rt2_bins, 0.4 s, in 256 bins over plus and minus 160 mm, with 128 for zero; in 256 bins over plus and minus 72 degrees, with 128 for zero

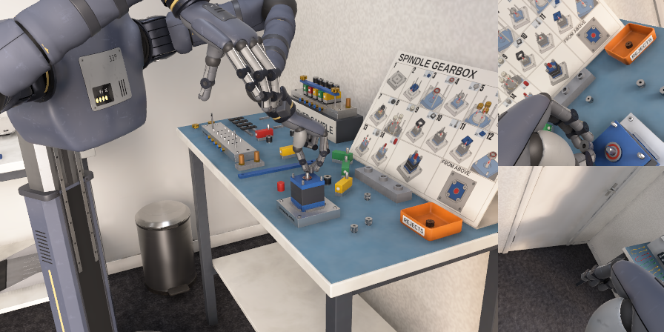R 559 -183 384, 0 0 -100, 100 0 0, 96, tips 15 -12 123, 21 106 124, 4 106 125, -13 107 122, -28 104 102. L 495 227 109, 0 0 -100, -75 -66 0, 7, tips 16 -35 124, 24 -57 126, 7 -57 125, -10 -42 56, -22 -41 51. Base. Camera 939 -806 575, -47 80 -38, 87 49 -5

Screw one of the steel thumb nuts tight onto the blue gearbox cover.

0 128 128 128 128 128 128 0 128 128 128 128 128 128 128 128 128 128 128 128 128 128 128 128 128 128 127 129 45 255 128 128 128 128 128 128 128 128 128 128 128 128 128 128 128 128 128 128
